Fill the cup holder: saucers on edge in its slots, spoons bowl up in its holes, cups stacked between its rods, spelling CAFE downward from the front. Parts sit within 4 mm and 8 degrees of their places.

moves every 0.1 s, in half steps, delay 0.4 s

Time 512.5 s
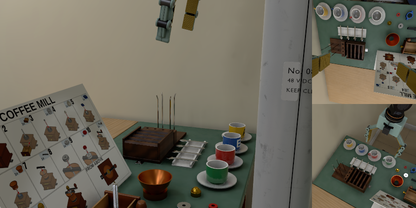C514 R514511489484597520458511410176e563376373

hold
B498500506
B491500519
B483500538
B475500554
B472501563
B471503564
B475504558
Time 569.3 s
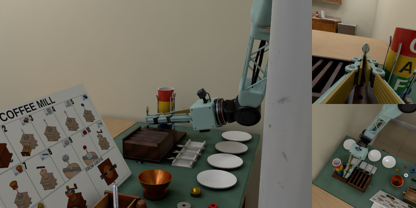C514 R497590551409521536537500593006e574474458

R500500500500500500517
hold
R500500500
hold
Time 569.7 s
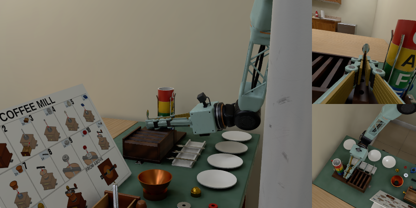C514 R497592551409521536537500593006e574474458

hold
hold
R502496500500502498500
R519484494499508486500
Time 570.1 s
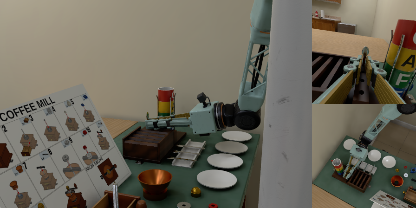C514 R497592551409521537537500593023e574474458

R537468486499516474500
R544464481500520466500
R541478484500520462500
R535488486498518458500
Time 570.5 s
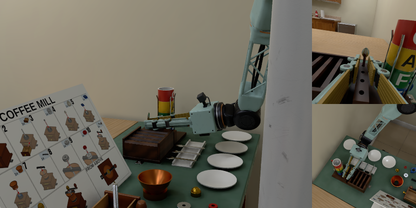C514 R498592551410522537538499592023e574471456

R535490486498516458500
R535492486497514456500
R535496486497512456500
R533494487497512456500
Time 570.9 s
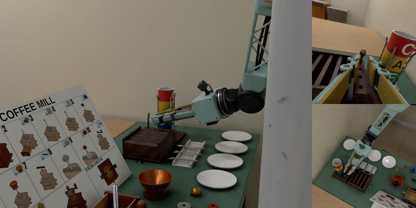C514 R506586548423539549549489586023e572448446

R533496487495512456500
R533494487495512456500
R535496486493510454500
R531496485491510455500
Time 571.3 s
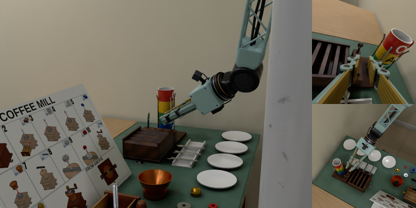C514 R514584545441558556552474582023e566433436

R529496489491510455500
R525498487491508457500
R523500490489508457500
R521502488486508457500
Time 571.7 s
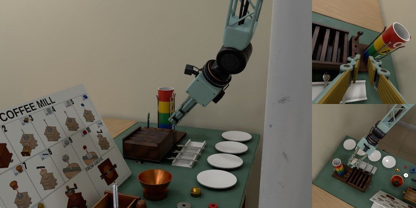C514 R521583543463573557548462579023e558423427

R515502490484508457500
R513504491482508458500
R509504493480508460500
R505508493478508462500
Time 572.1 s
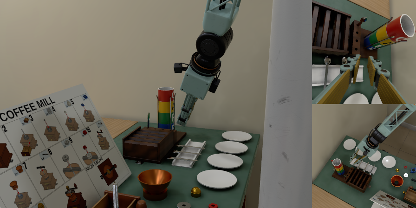C514 R526583540487583554539455580023e549420423

R503508492476508464500
R497512492474508464500
R495514492470508467500
R493518493469510471500
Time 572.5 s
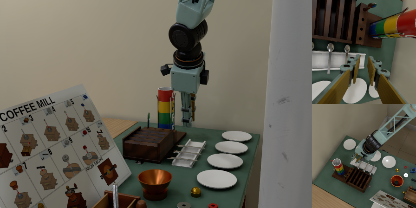C514 R529584538512590542531456584023e539423424

R493518493467510475500
R493520493466510479500
R491524493464510484500
R495530492465512488500
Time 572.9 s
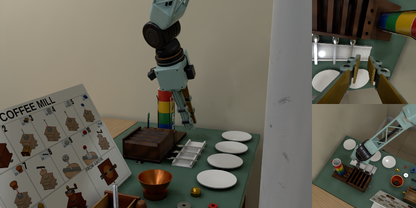C514 R529586536533591523526467591023e529436431

R495532492469510491500
R498532496477506494500
R500526498486504497500
hold
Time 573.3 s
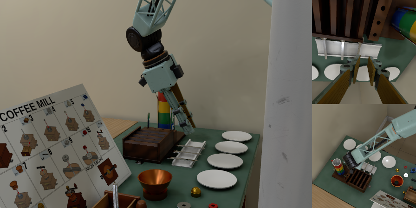C514 R527590534545589498530487594023e524456441

hold
R498500500500500498500
R498500500
hold
